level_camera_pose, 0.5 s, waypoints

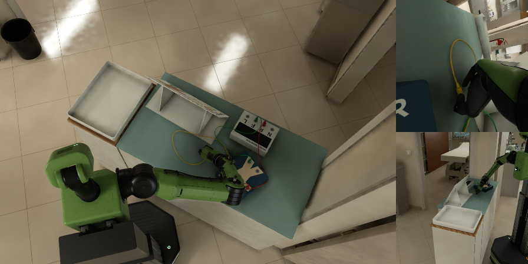R 120 1689 602, 19 82 54, -94 -1 34, 10, tips 18 29 106, 18 65 108, 6 43 73, -10 40 65. Base. Camera 2526, 3 92 39, 100 -3 0
R530922401519582554406499534010t500500500i500500500m500500500r500500500 B500500500

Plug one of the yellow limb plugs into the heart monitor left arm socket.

R531915403505593535411489544010t500499500
